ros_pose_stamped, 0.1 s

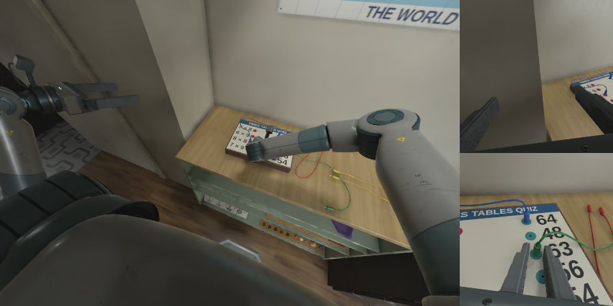R 675 19 868, 76 -24 -60, -31 -95 0, 23. L 418 562 1173, 91 -22 -36, -22 -97 4, 128. Base. Camera 122 33 1471, 55 24 -80, 40 -92 0
right_pose: {position: {x: 0.6750, y: 0.0195, z: 0.8678}, orientation: {x: 0.883, y: -0.139, z: 0.444, w: 0.069}}
right_gripper: {position: 0.0231}
left_pose: {position: {x: 0.4175, y: 0.5622, z: 1.1733}, orientation: {x: 0.820, y: -0.081, z: 0.561, w: 0.079}}
left_gripper: {position: 0.1280}
base: {forward: 0.0000, left: 0.0000, turn_left: 0.000}

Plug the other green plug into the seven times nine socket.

right_pose: {position: {x: 0.6658, y: 0.0213, z: 0.8886}, orientation: {x: 0.883, y: -0.139, z: 0.444, w: 0.068}}
left_pose: {position: {x: 0.4174, y: 0.5619, z: 1.1734}, orientation: {x: 0.820, y: -0.082, z: 0.561, w: 0.079}}
base: {forward: 0.0001, left: 0.0001, turn_left: 0.000}
